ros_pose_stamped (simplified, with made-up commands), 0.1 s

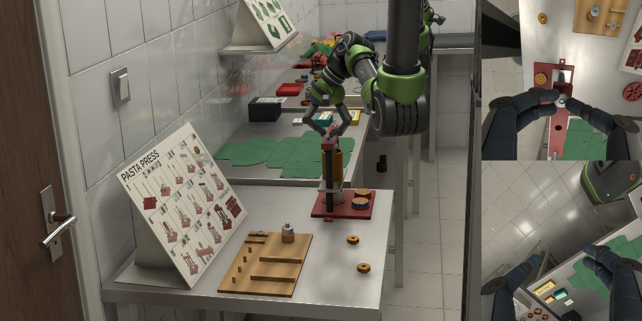R 62 -678 1111, 0 0 -100, 51 86 0, 64, tips 0 -41 145, 12 40 147, -12 40 147. L 285 -126 1005, 0 0 -100, 100 1 0, 9, tips 0 13 130, 12 -11 131, -12 -14 131. Base. Camera 37 1556 1522, 26 -91 -32, -96 -26 -7
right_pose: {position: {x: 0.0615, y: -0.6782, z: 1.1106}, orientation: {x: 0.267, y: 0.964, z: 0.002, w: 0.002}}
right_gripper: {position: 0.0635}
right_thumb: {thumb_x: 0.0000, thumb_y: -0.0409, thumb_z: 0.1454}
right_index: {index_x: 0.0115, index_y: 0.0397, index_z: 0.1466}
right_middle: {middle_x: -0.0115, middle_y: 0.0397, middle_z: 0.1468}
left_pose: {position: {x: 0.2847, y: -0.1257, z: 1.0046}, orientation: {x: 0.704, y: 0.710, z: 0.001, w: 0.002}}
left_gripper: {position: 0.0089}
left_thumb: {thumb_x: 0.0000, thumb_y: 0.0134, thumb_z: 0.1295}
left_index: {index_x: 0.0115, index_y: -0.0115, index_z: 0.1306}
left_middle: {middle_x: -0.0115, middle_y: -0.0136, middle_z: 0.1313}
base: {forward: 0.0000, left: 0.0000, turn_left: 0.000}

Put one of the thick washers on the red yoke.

right_pose: {position: {x: 0.0615, y: -0.6784, z: 1.1104}, orientation: {x: 0.267, y: 0.964, z: 0.002, w: 0.001}}
right_gripper: {position: 0.0636}
right_thumb: {thumb_x: 0.0000, thumb_y: -0.0410, thumb_z: 0.1455}
right_index: {index_x: 0.0115, index_y: 0.0403, index_z: 0.1467}
right_middle: {middle_x: -0.0115, middle_y: 0.0402, middle_z: 0.1468}
left_pose: {position: {x: 0.2844, y: -0.1254, z: 1.0022}, orientation: {x: 0.704, y: 0.710, z: 0.001, w: 0.002}}
left_gripper: {position: 0.0000}
left_thumb: {thumb_x: 0.0000, thumb_y: 0.0102, thumb_z: 0.1279}
left_index: {index_x: 0.0115, index_y: -0.0100, index_z: 0.1300}
left_middle: {middle_x: -0.0115, middle_y: -0.0102, middle_z: 0.1296}
base: {forward: -0.0002, left: 0.0000, turn_left: 0.000}
